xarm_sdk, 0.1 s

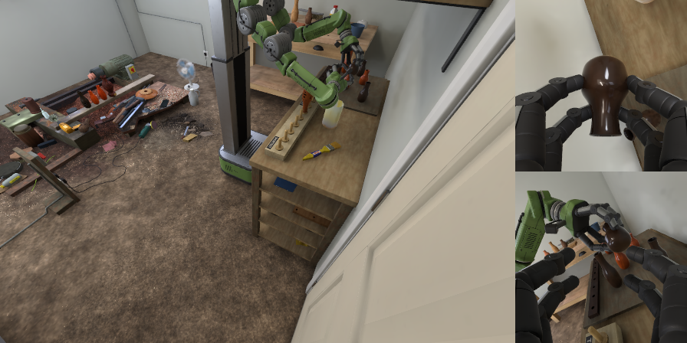R 582 -83 1055, 1 100 0, 87 -1 -50, 55, tips 18 -35 147, 18 35 147, -18 35 147, -18 -35 147. L 613 80 1043, 61 -47 -64, -55 33 -77, 41, tips 19 33 146, 18 -25 146, -18 -11 145, -18 19 145. Base. Camera 721 -1198 1514, -31 59 -75, 88 48 1
right.set_servo_cartesian([582.2, -82.9, 1055.2, -90.0, -60.1, -0.5])
right.set_gripper_position(369)
right.move_thumb(18.2, -35.5, 146.8)
right.move_index(18.4, 35.2, 146.8)
right.move_middle(-18.4, 35.0, 146.7)
right.move_ring(-18.4, -35.0, 146.6)
left.set_servo_cartesian([612.5, 80.3, 1042.6, -129.7, -3.5, -124.7])
left.set_gripper_position(278)
left.move_thumb(19.3, 32.6, 145.8)
left.move_index(18.4, -24.7, 145.8)
left.move_middle(-18.4, -11.0, 144.8)
left.move_ring(-18.4, 19.4, 144.7)
base.move(0.0, 0.0, 0.0)

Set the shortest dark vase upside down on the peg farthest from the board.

right.set_servo_cartesian([582.8, -78.3, 1055.3, -90.0, -60.1, -0.5])
right.move_thumb(18.2, -35.1, 146.8)
right.move_index(18.4, 35.1, 146.9)
right.move_middle(-18.4, 35.3, 146.8)
right.move_ring(-18.4, -35.3, 146.6)
left.set_servo_cartesian([600.8, 49.6, 1050.6, -123.7, -10.2, -126.9])
left.set_gripper_position(179)
left.move_thumb(18.3, 7.2, 137.1)
left.move_index(18.4, 9.4, 129.9)
left.move_middle(-17.4, 15.0, 130.7)
left.move_ring(-18.4, -7.7, 131.9)
base.move(0.0, -0.1, 0.0)
